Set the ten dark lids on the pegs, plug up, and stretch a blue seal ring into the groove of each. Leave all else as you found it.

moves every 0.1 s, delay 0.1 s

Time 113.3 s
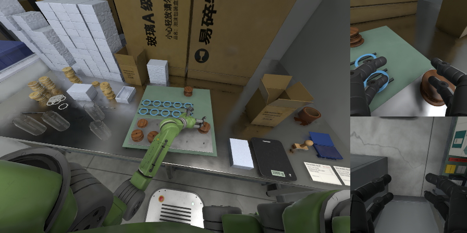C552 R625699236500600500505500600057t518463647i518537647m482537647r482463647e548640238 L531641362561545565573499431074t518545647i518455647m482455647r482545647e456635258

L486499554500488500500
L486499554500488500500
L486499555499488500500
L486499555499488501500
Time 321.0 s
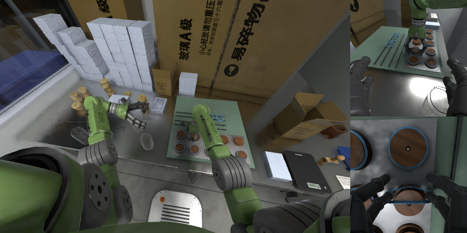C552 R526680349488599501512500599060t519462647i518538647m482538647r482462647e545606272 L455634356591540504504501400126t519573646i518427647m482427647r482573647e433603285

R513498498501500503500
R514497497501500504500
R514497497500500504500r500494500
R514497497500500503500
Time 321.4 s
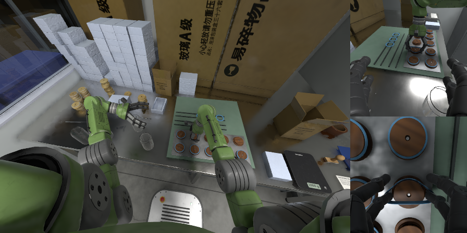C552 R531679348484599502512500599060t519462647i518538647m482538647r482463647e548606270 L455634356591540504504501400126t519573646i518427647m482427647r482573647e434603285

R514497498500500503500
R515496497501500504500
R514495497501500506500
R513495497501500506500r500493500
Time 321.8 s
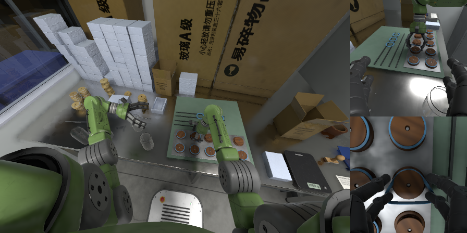C552 R536678348478598503512500599060t519462647i518538647m482538647r482463647e550606269 L455634356591540504504500400126t519573646i518427647m482427647r482573647e434603285

R510495498501500507500
R507496498501500507500
R506497499501500507500
R505498499500500506500r500492500
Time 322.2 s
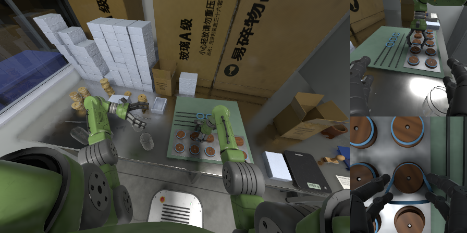C552 R538676347468595504512499599060t519462647i518538647m482538647r482463647e553605268 L455634356591540504504500400126t519573646i518427647m482427647r482573647e434603285

R503498498500500507500m500499500
R502498497501500507500m500496500
R503499497501500509500m500495500r500494500
R504499497501500511500
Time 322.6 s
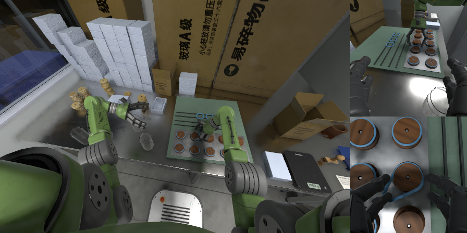C552 R539675347459591506512499599060t519462647i518538647m482541647r482461647e554606268 L455634356591540504504500400126t519573646i518427647m482427647r482573647e433603285

R506500497501499515500
R508499498502499517500r500499500
R506500499502500512500r500504500
Rr500505500
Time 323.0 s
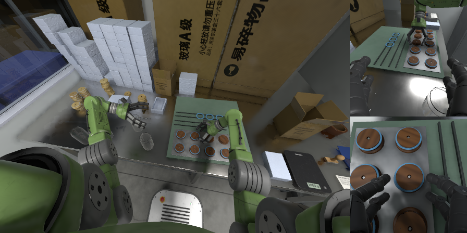C552 R541675347442581507512500599060t519462647i518538647m482538647r482456647e558607270 L455634356591540504504501400126t519573646i518427647m482427647r482573647e433603285

R500499499r500504500
hold
hold
Rr500501500
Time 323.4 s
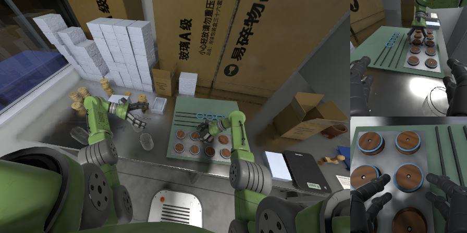C552 R541675347439579508512500599060t519462647i518538647m482538647r482461647e559607270 L455634356591540504504501400126t519573646i518427647m482427647r482573647e433603285

hold
Rt500501500i500499500
R500494501499502499500t500506500i500494500m500494500r500506500
R500486504498504498500t500512500i500488500m500488500r500512500
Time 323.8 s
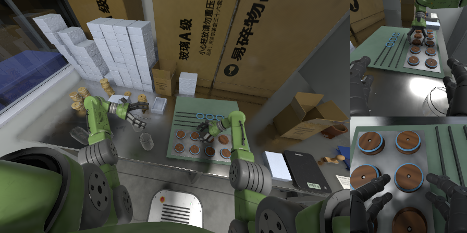C552 R541675347439579508512500599059t519462647i518537647m482538647r482462647e559607270 L455634356591540504504501400126t519573646i518427647m482427647r482573647e433603285

R501484511497510494500t500512500i500488500m500488500r500512500
R501489519494518489500t500513500i500488500m500487500r500512500
R500495525492522486500t500513500i500488500m500487500r500513500
R500497528492524486500t500511500i500488500m500487500r500513500
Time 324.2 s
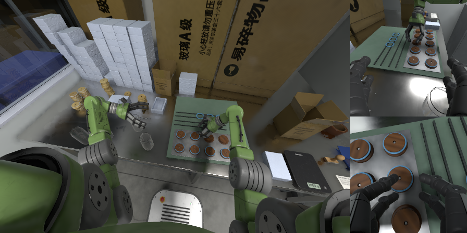C552 R542670353450586512531504595030t519478647i518524647m482524647r482475647e558604270 L455634356591540504504501400126t519573646i518427647m482427647r482573647e433603285

R501498529493525486500i500495500m500494500r500506500
R502498529494525487500i500494500m500495500r500506500
R502498529495525488500t500504498i500495498m500494498r500506498
R503498529497527490500t500507497i500490496m500489496r500511496
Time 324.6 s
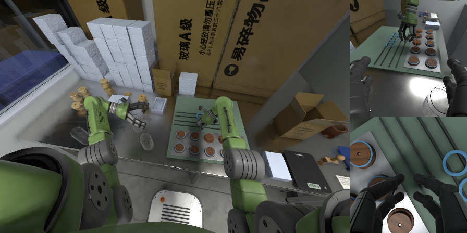C552 R543670366472595516562505578013t519486647i518515647m482515647r482485647e554601278 L455634356591540504504501400126t519573646i518427647m482427647r482573647e433603285

R503499529500528493500t499500500i500499500m500499500r500501500
R504500529503529496500
R505500528506528498500
R506500527508528500500
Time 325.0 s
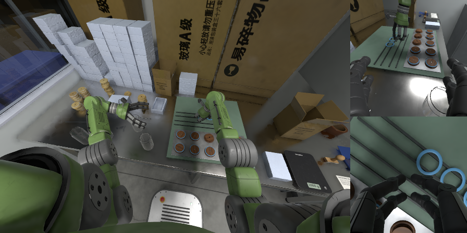C552 R544670378489597523588499548008t518488646i518512646m482512646r482488646e551598286 L455634356591540504504501400126t519573646i518427647m482427647r482573647e433603285

R505501526511527502500
R505501525513526503500
R506502524513526503500
R506502524513526503500
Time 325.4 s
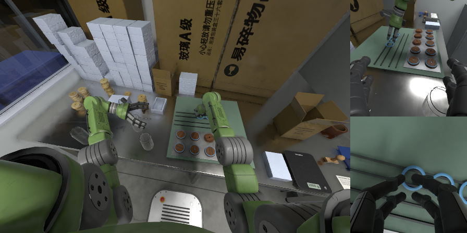C552 R546670390498592540599497511009t518487647i518513646m482513647r482487647e549600289 L455634356591540504504501400126t519573646i518427647m482427647r482573647e433603285

R504501518511519503500
R502500508506509502500
hold
hold
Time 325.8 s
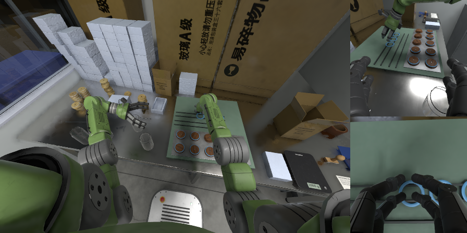C552 R548670397505587549599501488010t518487647i518513646m482513647r482487647e548602289 L455634356591540504504500400126t519573646i518427647m482427647r482573647e433603284

hold
hold
R503509499500500499500
R505518499
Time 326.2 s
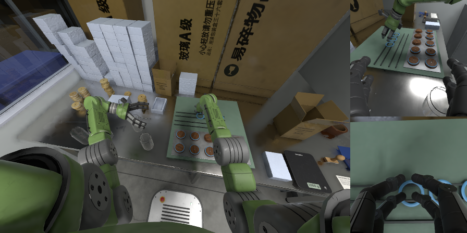C552 R548671397505587550599501488010t518487647i518513646m482513647r482487647e548603289 L455634356591540504504501400126t519573646i518427647m482427647r482573647e433603285

R505520499
R503516499
R502514499
R501511499501501500500
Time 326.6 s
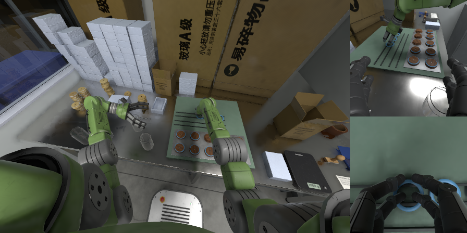C552 R549679397506587549599500488010t518487647i518513646m482513647r482487647e548605290 L455634356591540504504501400126t519573646i518427647m482427647r482573647e433603285

R500506499
R500502498
hold
hold
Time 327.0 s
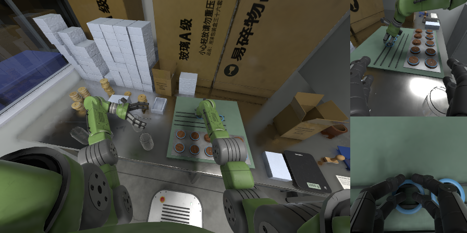C552 R550681397507586550599500487010t518487647i518513646m482513647r482488647e548607291 L455634356591540504504501400126t519573646i518427647m482427647r482573647e433603285

Rt500497500i500503500m500503500r500496500
Rt500495500i500505500m500507500r500493500
Ri500505500m500508500r500492500e499505502
Rr500492501
Rt500498500i500503500m500507501r500492501
Rt500495500i500506500m500510501r500489501
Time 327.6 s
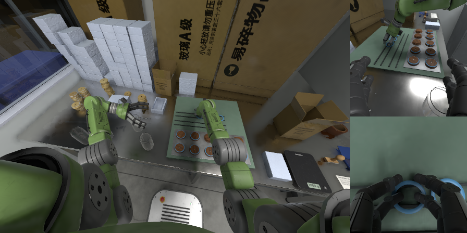C552 R550681397507586550599500487019t518482647i518517647m482518646r482483646e548607291 L455634356591540504504501400126t519573646i518427647m482427647r482573647e433603285

Ri500505500m500510501r500489501
Rm500509501r500490501
Rt500497500i500503500m500508500r500492501e499508501
Rt500497500i500503500m500508500r500492500
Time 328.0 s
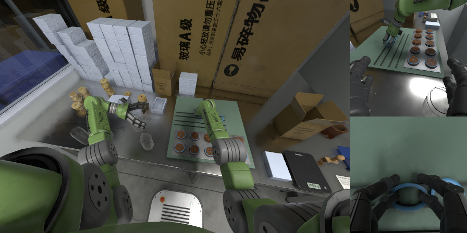C552 R550681397507586550599500487029t518478647i518522647m482525646r482475646e548607291 L455634356591540504504501400126t519573646i518427647m482427647r482573647e433603285

Rt500496500i500504500m500508500r500492500
Rt500496500r500492501
Rt500496500i500504500m500507501r500492501
R500501498t500497500i500504500m500507501r500492501
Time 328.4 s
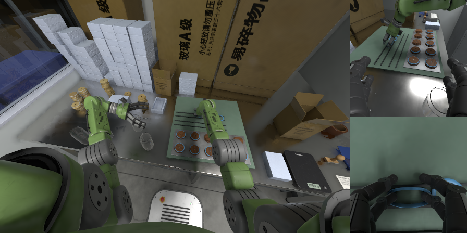C552 R550681397507586550599500487037t518474647i518526647m482530646r482471646e548608291 L455634356591540504504501400126t519573646i518427647m482427647r482573647e433603285

Rt500496500i500504500m500507501r500491501
Ri500504500m500508501r500491501
hold
Rr500492501
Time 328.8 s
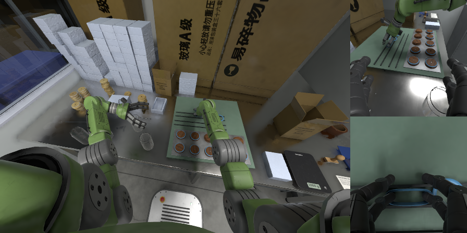C552 R549681397507586550599500487046t518469647i518531647m482533646r482467646e548608291 L455634356591540504504501400126t519573646i518427647m482427647r482573647e433603285

Rt500497500i500502500m500508500r500491501
R501498498i500502500
R500494498t500497500i500503500m500509500r500490501
R500489499t500497500i500503500m500508500r500490500
R500484497500498500500t500497500i500504500m500509500r500490500
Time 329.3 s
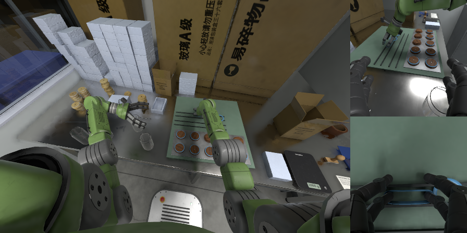C552 R549679397507586550599500487052t518466647i518534647m482536646r482463647e548608290 L455634356591540504504500400126t519573646i518427647m482427647r482573647e433603285

R500480488499490499500t500497500i500504500m500510501r500490500
R501478478498481499500
R501486467496471499500r500492500
R500495460495464499500r500493500
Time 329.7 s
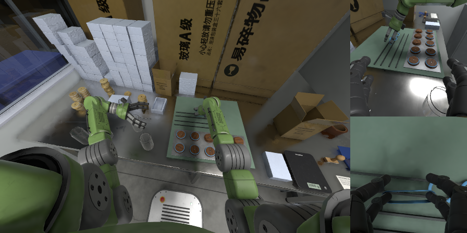C552 R549672391499587549600498506059t518463647i518538647m482539647r482460647e550606285 L455634356591540504504500400126t519573646i518427647m482427647r482573647e433603284

R499500457494460498500m500507500
R499501457493459496500m500506500
R499502457492459493500r500494500
R498502456491460491500
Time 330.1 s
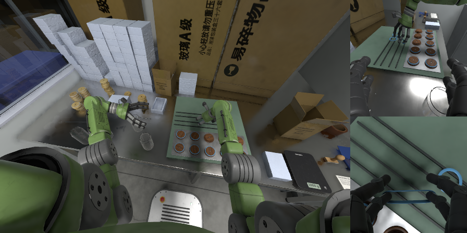C552 R548672374479591535581496558060t518462647i518538647m482540647r482460647e553607276 L455634356591540504504500400126t519573646i518427647m482427647r482573647e433603285

R497503456490461489500m500505500
R497504456490462487500r500495500
R497504456490463486500
R497504459491465486500
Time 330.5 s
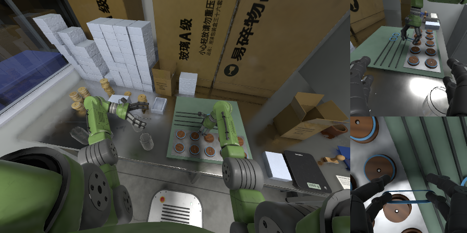C552 R547673355483598512539495592060t518462647i518538647m482539647r482461647e553605272 L455634356591540504504501400126t519573646i518427647m482427647r482573647e433603285

R498503473494477491500m500505500r500495500
R500501489497491496500
hold
Rm500505500r500495500
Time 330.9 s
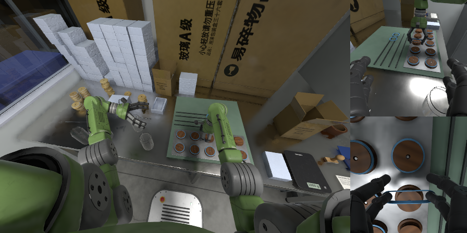C552 R547674347492600502513499599060t518462647i518538647m482539647r482461647e551605268 L455634356591540504504501400126t519573646i518427647m482427647r482573647e433603285

Rr500496500
R500505498499500501500m500504500
R499511498499499501500
R499515499
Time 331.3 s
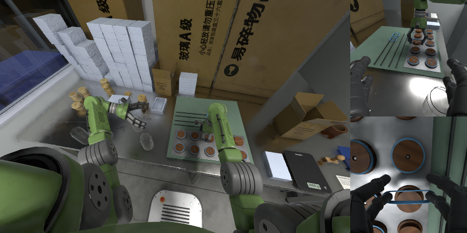C552 R547676346491600501512500599060t518462647i518538647m482538646r482462646e551605268 L455634356591540504504501400126t519573646i518427647m482427647r482573647e433603285

R500514500
R503510499
R505503498r500495501
R506499498500500501500
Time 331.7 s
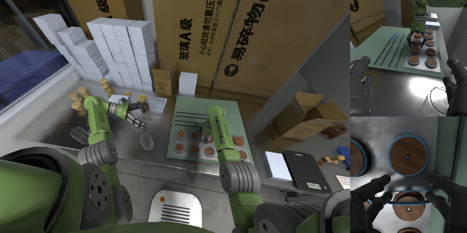C552 R547681346491600501512501599060t518462647i518538647m482538646r482462646e551608269 L455634356591540504504500400126t519573646i518427647m482427647r482573647e433603285

R507498498500500502500
R509498498500500503500
R510497498
R511497498501500502500
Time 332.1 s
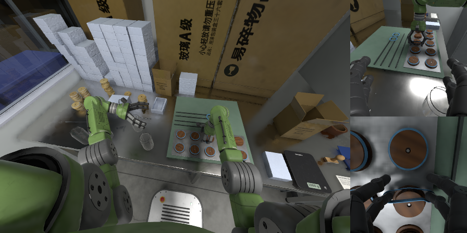C552 R550680346488599500512501599060t518462647i518538647m482538646r482462647e552607269 L455634356591540504504501400126t519573646i518427647m482427647r482573647e433603285

R511498497501500503500m500506500
R512498497501500504500
R513497498500500504500
R514497498500500503500
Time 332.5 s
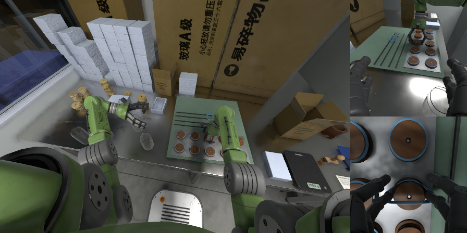C552 R554679345484599501512500599060t518462647i518538647m482537646r482462647e554607268 L455634356591540504504501400126t519573646i518427647m482427647r482573647e433603285

R514497498500500503500m500506501r500494500
R514497497501500503500
R515496497501500504500
R515495497501500505500m500507500
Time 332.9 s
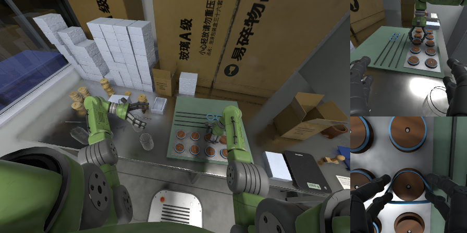C552 R559678345479598502512500599060t518462647i518538647m482537647r482463647e557607268 L455634356591540504504500400126t519573646i518427647m482427647r482573647e434603285

R514494498501500506500
R510495498501500507500r500493499
R507496499501500507500
R505497499501500507500m500504500
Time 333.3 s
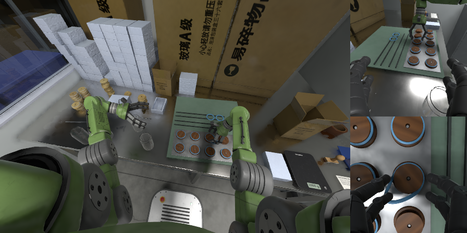C552 R563676344470595503512500599060t518462647i518538647m482541647r482460647e559606269 L455634356591540504504500400126t519573646i518427647m482427647r482573647e433603285

R503498499500500507500m500497500r500501500
R501498498500500507500m500495500r500505501
R501498499501500507500
R502499498501500509500
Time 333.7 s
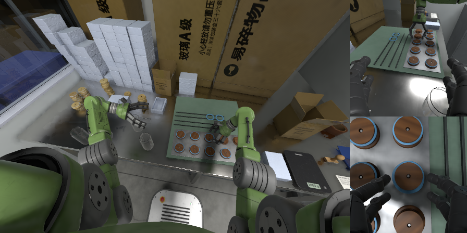C552 R563675344460592504512501599060t518462647i518538647m482540647r482460647e562606270 L455634356591540504504501400126t519573646i518427647m482427647r482573647e433603285

R504498499502501511500
R506499499502501514500
R507500498502500516500
R506500498502500512500
